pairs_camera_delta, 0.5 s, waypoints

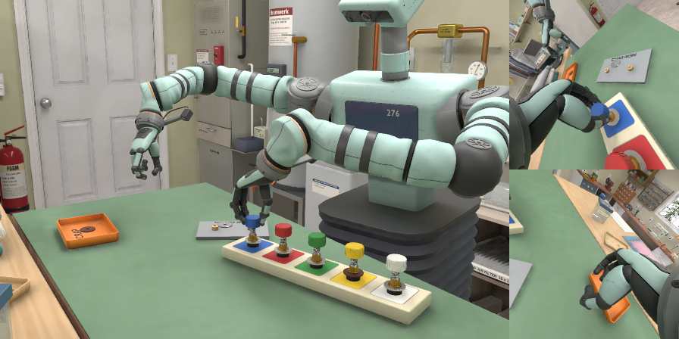R -232 20 1125, 16 98 15, -43 21 -88, 14, tips 14 20 90, 14 58 92, 6 36 62. L -3 95 979, 0 97 24, 84 13 -53, 20, tips 17 -23 104, 20 -56 105, 5 -55 105. Base. Camera 1263, 0 -97 -23

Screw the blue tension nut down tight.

R: position x=+0 y=+0 z=+0 grip=+1 thumb thumb_x=+0 thumb_y=-1 thumb_z=+0 index index_x=+0 index_y=+0 index_z=+0 middle middle_x=+0 middle_y=+0 middle_z=+0 | L: position x=+0 y=+0 z=+1 rotation rx=+0.0 ry=-1.0 rz=-0.4 grip=+6 thumb thumb_x=+0 thumb_y=+4 thumb_z=+0 index index_x=+0 index_y=-3 index_z=+0 middle middle_x=+0 middle_y=-3 middle_z=+0 | base forward=+0 left=+0 turn_left=+0.0
